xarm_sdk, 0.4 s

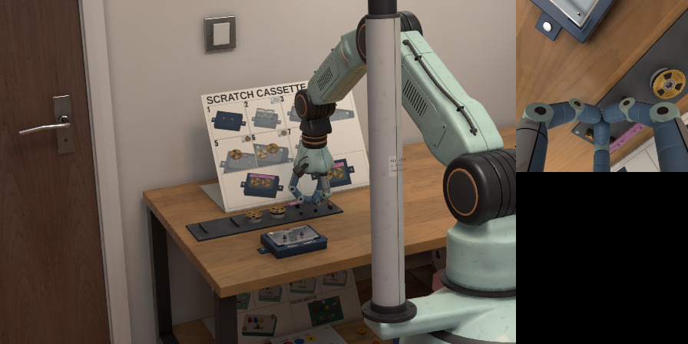R 575 106 45, 2 0 -100, 95 30 2, 4, tips 0 -10 132, 9 5 133, -9 5 133. Camera -1219 729 879, 90 -24 -37, -27 -96 -2
arm.set_servo_cartesian([575.0, 106.2, 45.0, 178.9, 0.1, 107.6])
arm.set_gripper_position(23)
arm.move_thumb(0.0, -9.7, 132.3)
arm.move_index(8.7, 4.5, 132.7)
arm.move_middle(-9.0, 5.0, 132.6)

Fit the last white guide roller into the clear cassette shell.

arm.set_servo_cartesian([505.1, 146.9, 50.9, 179.2, -0.5, 108.1])
arm.set_gripper_position(4)
arm.move_thumb(0.0, -9.6, 131.6)
arm.move_index(6.7, 3.5, 131.4)
arm.move_middle(-8.1, 4.9, 132.2)
